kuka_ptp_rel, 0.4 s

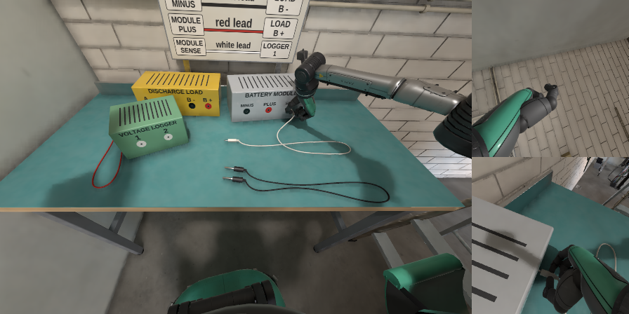R joints 102 52 -99 79 -111 81 -46, 639 -358 37, 35 29 -89, -8 -94 -34, 0, tips 17 35 105, 19 55 107, 6 45 63, -10 43 56, -22 42 51. L joints 113 22 -9 118 30 -96 133, 331 164 746, 50 -70 51, -80 -60 -3, 0, tips 53 -88 73, 17 -80 125, 4 -87 125, -13 -88 121, -28 -92 108. Torso joints 206. Base. Head -12 40. Camera 155 -18 401, 63 -16 -76, -20 -98 3

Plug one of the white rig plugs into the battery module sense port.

R: PTP_REL {A1 -0.37, A2 -3.41, A3 0.31, A4 -5.28, A5 0.90, A6 0.88, A7 0.09}
L: PTP_REL {A1 -0.21, A2 -0.01, A3 -0.06, A4 -0.08, A5 -0.08, A6 0.21, A7 -0.03}
L: SET_thumb({thumb_x -0.8, thumb_y 0.1, thumb_z -1.0})
